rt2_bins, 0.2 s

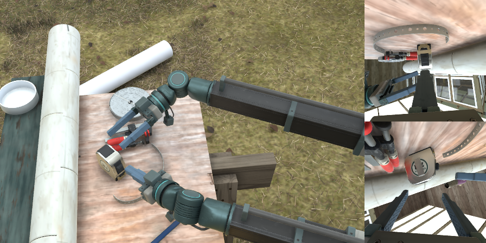R 934 34 113, 46 85 -27, -76 53 37, 80. L 861 109 92, 85 -38 -36, 40 92 -1, 0. Camera 496 651 1070, 23 -59 -77, -93 -36 0

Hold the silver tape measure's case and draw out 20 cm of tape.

0 128 128 127 128 128 128 0 128 128 128 128 128 128 253
